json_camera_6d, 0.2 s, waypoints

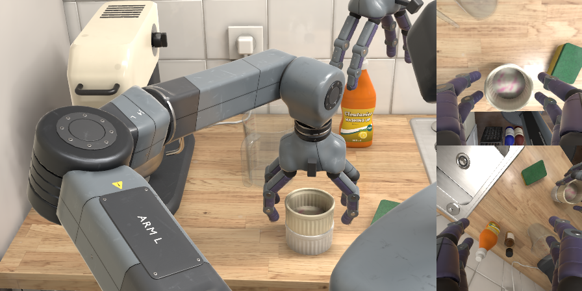R 304 -158 1254, 5 86 51, -77 36 -53, 151, tips 22 -87 176, 22 87 176, -22 87 176, -22 -87 176. L 167 111 1157, 7 76 65, 99 2 -13, 110, tips 23 65 176, 22 -65 176, -22 -64 176, -22 64 176. Camera 774, -5 -86 -51
{"right": {"position": [0.304, -0.158, 1.254], "rotation": [0.636, 0.367, -0.679, -0.770, 0.355, -0.530], "gripper": 0.151, "thumb": [0.022, -0.087, 0.176], "index": [0.022, 0.087, 0.176], "middle": [-0.022, 0.087, 0.176], "ring": [-0.022, -0.087, 0.176]}, "left": {"position": [0.167, 0.111, 1.157], "rotation": [0.118, -0.653, 0.748, 0.991, 0.024, -0.135], "gripper": 0.110, "thumb": [0.023, 0.065, 0.176], "index": [0.022, -0.065, 0.176], "middle": [-0.022, -0.064, 0.176], "ring": [-0.022, 0.064, 0.176]}}

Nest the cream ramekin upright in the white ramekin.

{"right": {"position": [0.304, -0.158, 1.254], "rotation": [0.636, 0.367, -0.679, -0.770, 0.356, -0.529], "gripper": 0.151, "thumb": [0.022, -0.087, 0.176], "index": [0.022, 0.087, 0.176], "middle": [-0.022, 0.087, 0.176], "ring": [-0.022, -0.087, 0.176]}, "left": {"position": [0.157, 0.067, 1.125], "rotation": [0.116, -0.657, 0.745, 0.991, 0.025, -0.132], "gripper": 0.114, "thumb": [0.023, 0.066, 0.176], "index": [0.022, -0.067, 0.176], "middle": [-0.022, -0.067, 0.176], "ring": [-0.022, 0.067, 0.176]}}
